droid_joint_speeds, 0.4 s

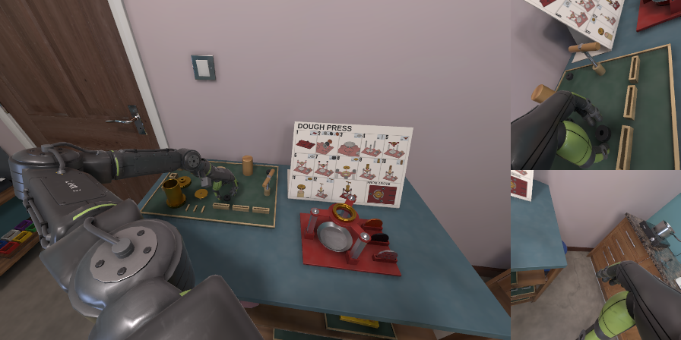R joints 61 69 -35 127 -111 95 -133, 422 -294 252, 0 0 -100, 100 0 0, 96, tips 15 -12 123, 21 106 124, 4 106 125, -13 107 122, -28 104 102. L joints 89 109 -112 101 101 -32 -25, 324 551 36, 0 1 -100, -99 13 0, 35, tips 15 -22 125, 24 -71 126, 6 -71 125, -9 -40 66, -21 -39 59. Torso joints 413. Base. Head 51 38. Camera 75 68 575, 50 61 -62, 77 -63 0

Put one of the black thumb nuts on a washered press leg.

[0.00, 0.00, 0.00, 0.00, 0.00, 0.00, 0.00, 0.00, 0.000, 0.000, 0.000, 0.000, 0.000, 0.000, 0.000, 0.000, 0.000, 0.000, 0.000, 0.000, 0.000, 0.000, 0.000, -0.01, -0.04, -0.09, -0.04, 0.04, 0.10, -0.04, 0.79, 0.000, -0.016, 0.000, 0.000, 0.020, 0.000, 0.000, 0.018, 0.000, 0.000, 0.000, 0.000, 0.000, 0.000, 0.000, 0.000, 0.000, 0.000, 0.000, 0.00, 0.00]
